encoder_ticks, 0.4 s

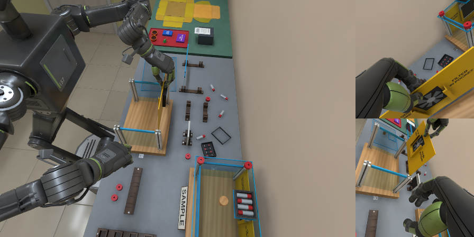R joints 63 85 -48 109 120 -73 -42, 390 -324 312, 3 8 -100, 42 90 9, 32, tips 16 23 124, 24 71 126, 6 70 125, -10 40 66, -21 39 60. L joints 95 22 -77 106 61 -94 76, 487 4 337, 2 -2 -100, -100 9 -2, 0, tips 16 -39 124, 25 -53 125, 9 -51 125, -10 -43 56, -22 -42 51. Torso joints 453. Base. Camera 581 -520 892, -3 55 -83, 99 10 3
2764,3015,1498,3292,3416,1221,1572,32,16,23,124,24,71,126,6,70,125,-10,40,66,-21,39,60,3133,2294,1168,3259,2747,983,2916,0,16,-39,124,25,-53,125,9,-51,125,-10,-43,56,-22,-42,51,453,0,0,2048

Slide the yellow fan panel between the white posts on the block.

2767,3014,1500,3291,3416,1217,1575,32,16,23,124,24,71,126,6,71,125,-10,40,66,-21,39,60,3095,2308,1121,3300,2686,1017,2958,0,16,-60,116,22,-46,123,5,-39,118,-10,-43,56,-21,-41,52,451,0,0,2048
